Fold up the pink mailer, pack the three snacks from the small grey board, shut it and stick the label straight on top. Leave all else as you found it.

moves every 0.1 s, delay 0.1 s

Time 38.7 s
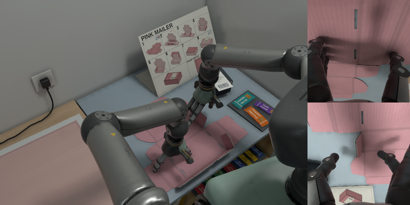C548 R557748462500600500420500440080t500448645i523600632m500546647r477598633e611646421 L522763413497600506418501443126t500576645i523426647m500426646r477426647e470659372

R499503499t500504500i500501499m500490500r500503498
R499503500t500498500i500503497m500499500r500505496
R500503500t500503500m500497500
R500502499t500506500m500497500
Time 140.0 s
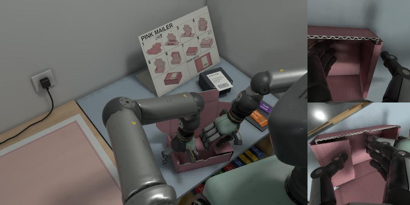C548 R562742418460591490412459478045t500468645i523531647m500531647r477531646e657646414 L529761412491600497403490476095t500557645i523445647m500444647r477442647e484653378

R525478506499500505500
R530482508499500503500e530489482 Lr500498500
R535488510t500499500 Lr500501500
R538493510500499499500t500501500 Lm500500501r500502501
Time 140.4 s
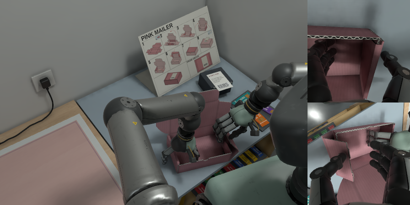C548 R574733421455588489414453478049t500465645i523531647m500531647r477531646e671642406 L529761412490599497403490476093t500557645i523446647m500446646r477438646e484653378

R540497510500499497500t500502500 Li500483498r500503501
R541501511501500495500t500503499 Lr500505501
R540505512501501493500 Li500483497m500499500r500506500
R538506512502500491500t500502500 Lm500498500r500506500
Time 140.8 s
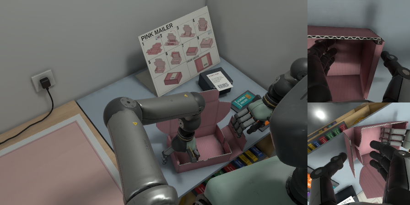C548 R592732425459591490412458478047t500466645i523531647m500531647r477531646e681641398 L529761412490599497403490476092t500557645i523445647m500447647r477439646e484653378

R536507513503500489500 Li500483497r500506500
R534508514503500488500e498494502 Li500483497m500497500r500504501
R524506509502500491500
R510502504 Lm500496501
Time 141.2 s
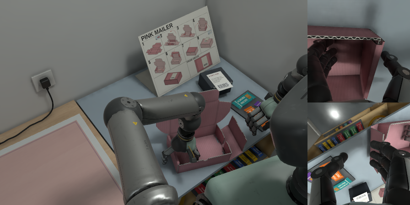C548 R607735431473596493407472476046t500468645i523531647m500531647r477531646e683640396 L529761412490599497403490476092t500557645i523439646m500447646r477445646e484653378

Li500499500r500501501
Li500512502m500493501
Li500514503m500491501r500499501
Li500511502
